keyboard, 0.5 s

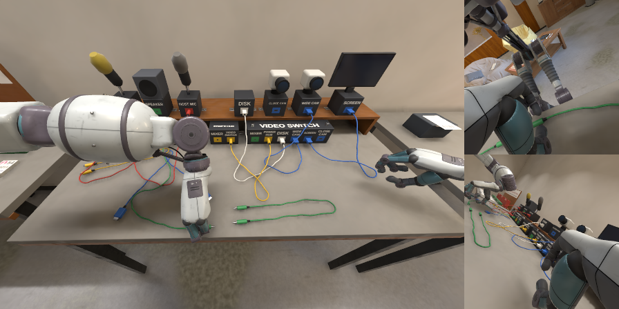R 503 414 318, -40 87 30, -70 -50 52, 9, tips 24 37 133, 26 79 135, 9 54 93. L -94 453 183, 0 100 1, -19 -1 98, 12, tips 24 -36 133, 26 -81 136, 8 -55 93. Base. Head 0 45. Camera 479, 0 71 71, 100 0 0

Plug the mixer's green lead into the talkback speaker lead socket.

L> f28 s12
